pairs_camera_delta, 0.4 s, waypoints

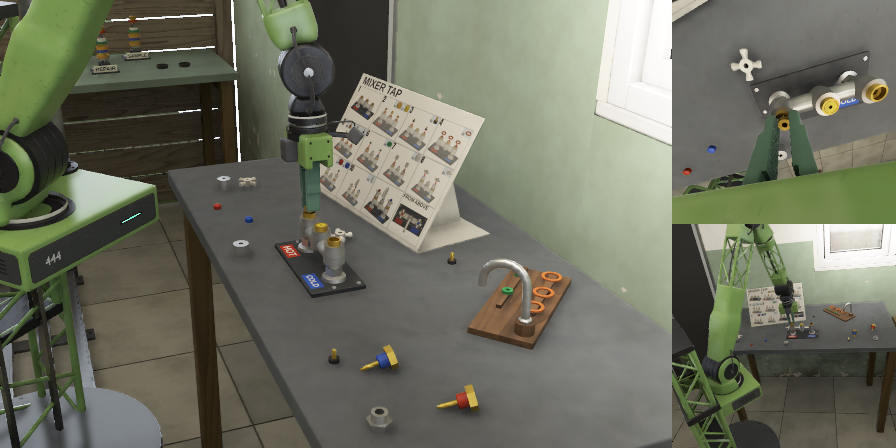R -43 -22 1395, 3 95 31, 35 28 -89, 14. Base. Camera 616, 0 -92 -40

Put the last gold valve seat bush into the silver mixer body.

position x=+0 y=+3 z=+3 rotation rx=+0.0 ry=+0.0 rz=-0.1 grip=-5 | base forward=+0 left=+0 turn_left=+0.0
